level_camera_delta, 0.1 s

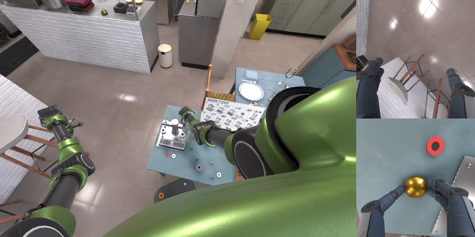R 51 1018 569, 0 100 -2, 3 -2 -100, 41, tips 0 -30 145, 12 28 147, -12 29 146. L -665 775 356, -33 88 35, 32 45 -83, 126, tips 0 75 145, 12 -74 147, -12 -74 147. Base. Head -23 60. Camera 1819, 0 87 50, 100 0 0

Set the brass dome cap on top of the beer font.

R500495500500501500485t500519494i500484496m500484496 L500500500 B500500500
